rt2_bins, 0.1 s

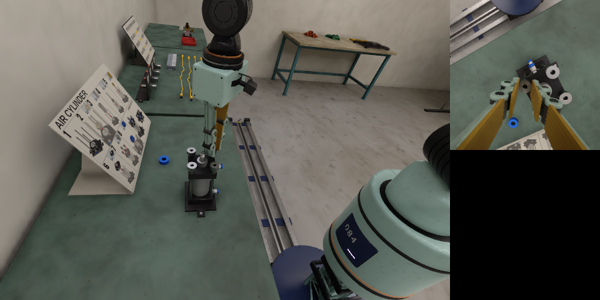R 577 -222 1038, 0 -1 -100, 59 81 -1, 25. Camera 660 254 1433, -19 -74 -64, -98 14 12

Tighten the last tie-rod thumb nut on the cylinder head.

0 128 128 128 128 128 98 232
